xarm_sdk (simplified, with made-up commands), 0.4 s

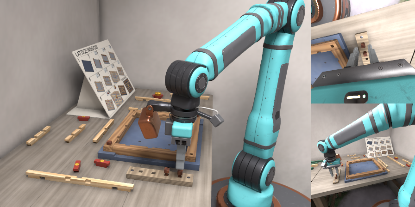R 367 372 863, 0 0 -100, 10 100 0, 28. Camera 398 1089 1264, 5 -95 -32, -100 -7 4
arm.set_servo_cartesian([367.0, 372.3, 862.9, -180.0, 0.1, 174.4])
arm.set_gripper_position(216)

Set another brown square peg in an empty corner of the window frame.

arm.set_servo_cartesian([366.7, 372.6, 845.7, -180.0, 0.1, 174.4])
